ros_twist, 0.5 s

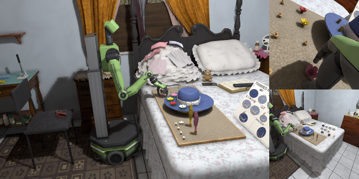R 481 -266 46, 6 -1 -100, 90 -43 5, 31, tips 16 15 124, 15 79 126, 6 43 74, -10 40 66. Base. Camera 139 -2205 872, 5 93 -36, 99 -8 -7

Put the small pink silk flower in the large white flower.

twist: {linear: {x: 0.002, y: 0.001, z: 0.001}, angular: {x: 0.00, y: 0.00, z: 0.01}}
gripper: {position: 0.012}
thumb: {thumb_x: -0.002, thumb_y: 0.027, thumb_z: 0.000}
index: {index_x: 0.000, index_y: -0.030, index_z: 0.000}
middle: {middle_x: 0.000, middle_y: 0.000, middle_z: 0.000}
ring: {ring_x: 0.000, ring_y: 0.000, ring_z: 0.000}
cmd_vel: {linear: {x: 0.000, y: 0.000}, angular: {z: 0.000}}
